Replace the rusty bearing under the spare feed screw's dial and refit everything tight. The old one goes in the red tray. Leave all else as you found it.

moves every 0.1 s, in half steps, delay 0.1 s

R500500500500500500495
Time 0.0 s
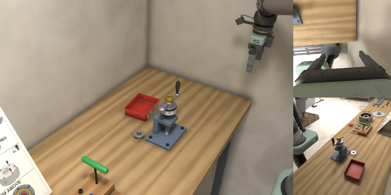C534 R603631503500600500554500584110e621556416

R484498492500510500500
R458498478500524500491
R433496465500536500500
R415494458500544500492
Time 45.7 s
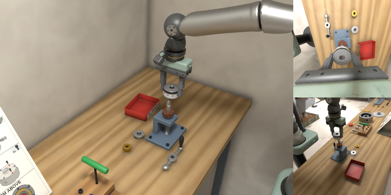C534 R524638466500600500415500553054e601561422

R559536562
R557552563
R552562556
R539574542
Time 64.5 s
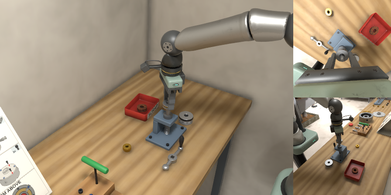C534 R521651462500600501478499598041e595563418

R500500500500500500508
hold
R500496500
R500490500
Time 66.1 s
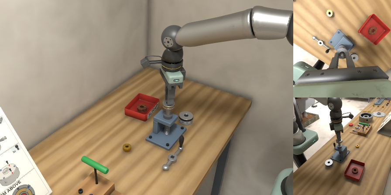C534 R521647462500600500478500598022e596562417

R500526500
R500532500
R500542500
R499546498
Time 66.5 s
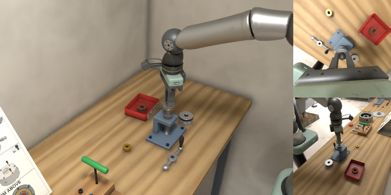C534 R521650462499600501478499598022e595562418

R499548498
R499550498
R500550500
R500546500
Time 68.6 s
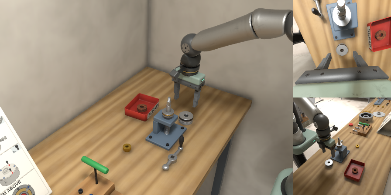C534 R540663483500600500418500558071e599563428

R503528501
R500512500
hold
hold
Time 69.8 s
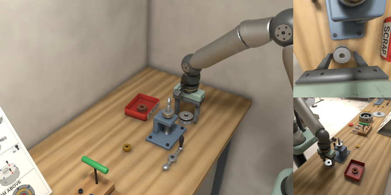C534 R542682485500600500416500554071e594568434

R500508500
hold
hold
R500500500500500500460
R500500500500500500460
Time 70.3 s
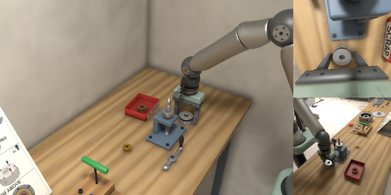C534 R542683485500600500416500554071e593569435

R500500500500500500460
R500500500500500500490
R500500500500500500490
R500500500500500500490
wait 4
R500482500
R500458500
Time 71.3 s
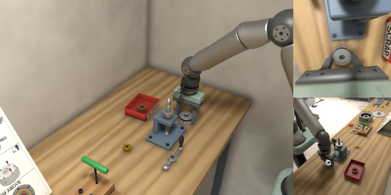C534 R542683485500600500416500554054e593569435

R500428500
R497406499
R494398492
R487400484
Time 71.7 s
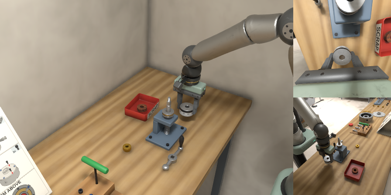C534 R542670485500600500416500554054e598565431

R473408472
R461418460
R452428448
R447438442
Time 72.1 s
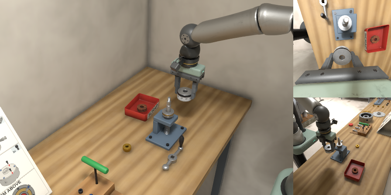C534 R536650479500600500416500554054e602561424

R444444439
R447450442
R461476458
R477502475
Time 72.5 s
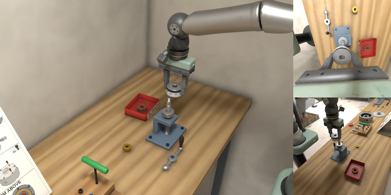C534 R525637466500600500416500554054e601561420

R489510489
hold
hold
hold
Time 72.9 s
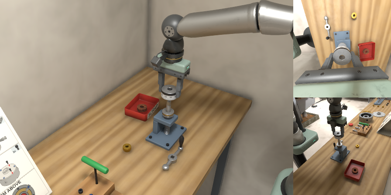C534 R521639462500600500416500554054e599561419

R500502500
R500510500
R500520500
R503528501
R501532502
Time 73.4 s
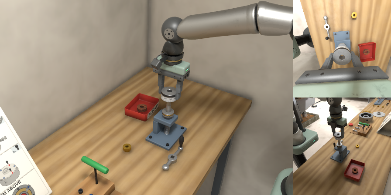C534 R521641462500600500416500554054e599561420

R500532500
R499532498
R500532500
R502532499
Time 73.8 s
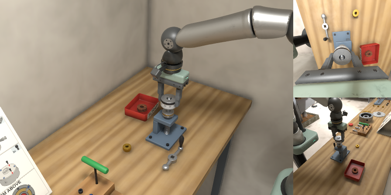C534 R521649462500600500416500554054e597562421

R500528500
R500516500
hold
hold
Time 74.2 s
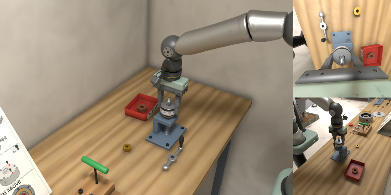C534 R521655462500600500416500554054e595563422

R500498500
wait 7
R500500500500500500518
hold
hold
hold
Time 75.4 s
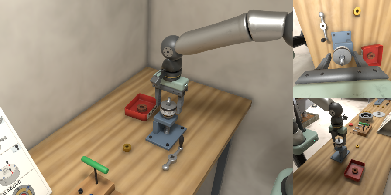C534 R521655462500600500416500554072e595563422

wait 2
R500480500
R502456499
R502436499
R500428494500500500492
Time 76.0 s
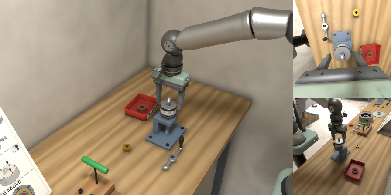C534 R522649462500600500416500554072e597562421

R502442469
R507466439500500500490
R507488419
R508506410500500500493
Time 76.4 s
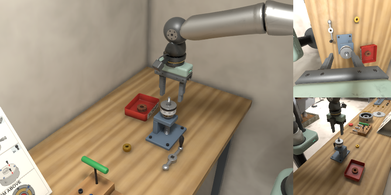C534 R523638453500600500416500554057e602560416

R509522412
R509536418
R506558437
R504576457
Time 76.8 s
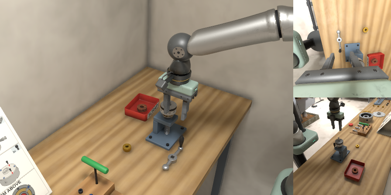C534 R524644435500600500416499554050e607557410

R501586478
R501584491500500500497
R501566497
R500546500
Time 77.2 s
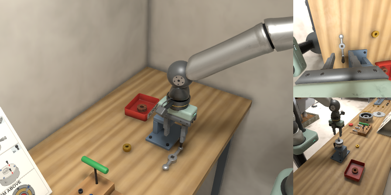C534 R525662430500600500416500554047e602559411

R501524502
R501510502
R500502500
hold
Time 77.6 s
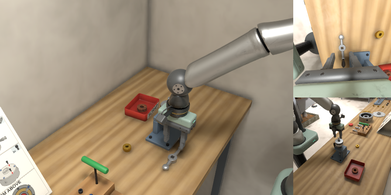C534 R525667430500600500416500554047e600560412

hold
hold
R500522500
R500546500
R498558501
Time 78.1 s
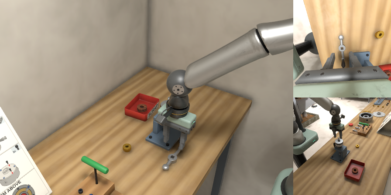C534 R525669430500600500416500554047e599560413

R500558500500502500500
R500552500
R499540498
R499524498
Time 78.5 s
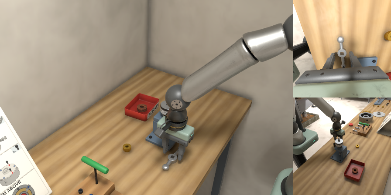C534 R525681430500600500416500555047e592563415

R500510500
hold
R500500500
R500500500500500500460
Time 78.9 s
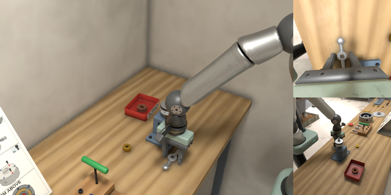C534 R525684430500600500416500555047e590564416

R500500500500500500460
R500500500500500500460
R500500500500500500490
R500500500500500500490
R500500500500500500490
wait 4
R500480500
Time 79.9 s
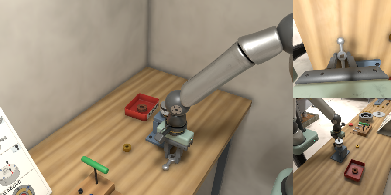C534 R525684430500600500416500555030e590564416

R500456500
R500426500
R498404501
R499392503
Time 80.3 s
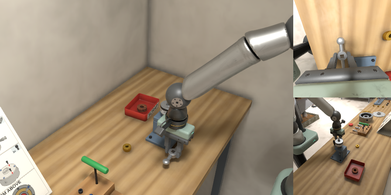C534 R525676430500600500416500555030e595562414

R499392509
R497398525499502498500
R496406547
R493426572
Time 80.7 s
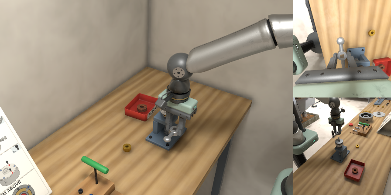C534 R524652433500600500417500555030e605558410

R492444590
R490458600
R491468597
R493492572
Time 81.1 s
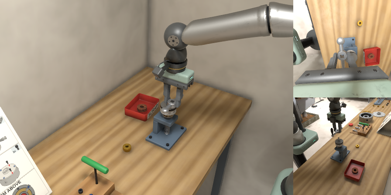C534 R523639451501600500417501555030e603559415

R494512544
R497514519
hold
hold
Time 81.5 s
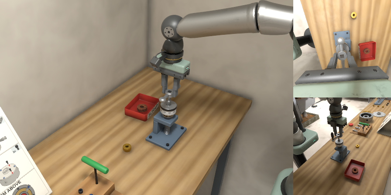C534 R521639462500600500417501555030e599561420

R500498500
R500500500
R500504500
R500510500
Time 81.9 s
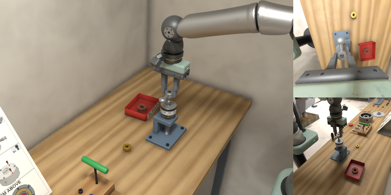C534 R521640462500600500417500555030e599561420

R502518499
R502522499
R500524500
R500524500
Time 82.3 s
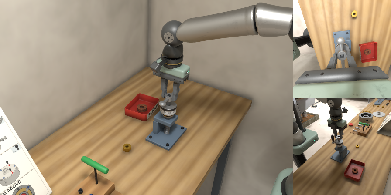C534 R521644462500600500417500555030e598562420

R500524500
R500520500
R500512500
hold
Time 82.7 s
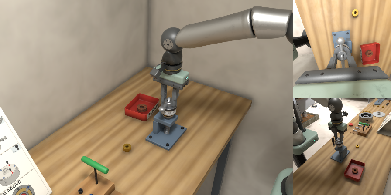C534 R521649462500600500417500555030e597562421

hold
R500498500500500500500
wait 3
R500500500500500500517
hold
hold
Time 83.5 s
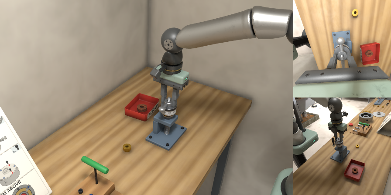C534 R521649462500600500417500555044e597562421

hold
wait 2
R500490500
R500476500
R500462500
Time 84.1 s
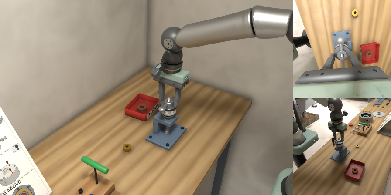C534 R521647462500600500417500555047e597562421

R495456498
R468464481
R437478464500498500500
R416498455
